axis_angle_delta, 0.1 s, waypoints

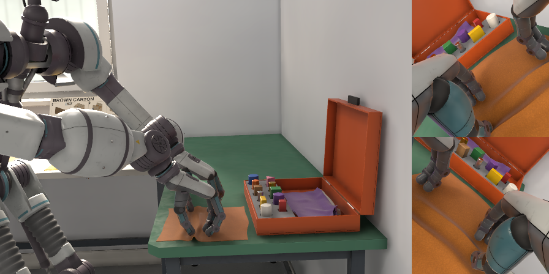R 649 -44 19, 1 1 -100, 82 58 1, 22, tips 22 38 151, 30 79 153, 6 82 153. L 583 111 21, 2 1 -100, -96 -26 -2, 38, tips 21 -27 153, 30 -86 154, 6 -86 154. Camera 1138 -1027 461, -42 89 -18, 91 42 -4

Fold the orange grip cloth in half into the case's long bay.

right position: 0.1 0.1 0.0; rotation: -0.62 0.75 0.24 0.7; gripper: 2.6; thumb: 0.0 -0.3 0.2; index: 0.0 0.1 0.1; middle: 0.0 -0.1 0.1
left position: 0.0 0.0 -0.2; rotation: 0.38 -0.91 -0.15 0.1; gripper: 4.0; thumb: 0.1 0.1 0.1; index: 0.0 0.0 0.0; middle: 0.0 0.0 0.0
